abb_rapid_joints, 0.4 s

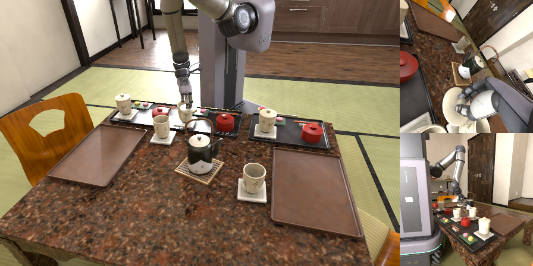R joints 22 134 42 140 -80 52 -9, 14 -372 473, 0 0 -100, 80 -60 0, 9, tips 12 28 105, 20 49 106, 5 51 105, -9 36 47. Torso joints 402. Base. Camera 721 -991 996, -58 56 -58, 71 71 -3
MoveAbsJ [22.2,134.0,41.9,139.8,-80.0,52.2,-9.2], vmax, fine, tool0;
g_MoveTo 9.4;
Set_thumb [11.8,28.0,104.5];
Set_index [20.1,48.9,105.9];
Set_middle [4.9,51.0,105.1];
Set_ring [-8.6,35.8,47.0];
Set_torso [401.9];
Set_base [0.0,0.0,0.0];

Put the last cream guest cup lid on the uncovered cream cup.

MoveAbsJ [28.7,129.5,20.2,137.5,-84.9,65.4,-8.0], vmax, fine, tool0;
g_MoveTo 0.0;
Set_thumb [13.4,41.1,100.3];
Set_index [18.6,42.0,103.5];
Set_middle [4.6,46.3,103.1];
Set_ring [-8.5,35.8,46.9];
Set_base [0.1,0.0,0.0];
